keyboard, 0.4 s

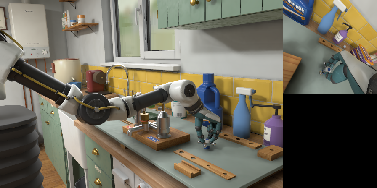R 230 337 859, -1 100 0, 95 1 31, 16, tips 15 31 124, 24 62 125, 6 62 125, -10 40 62, -21 40 56. Base. Camera 416, -1 18 98, 100 4 0

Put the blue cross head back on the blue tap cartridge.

> a2 r61 w1 i3 e6 x16 thumb 1 5 -1 index 0 -2 0 middle 0 -1 0 ring 0 1 -2 little -1 1 -2
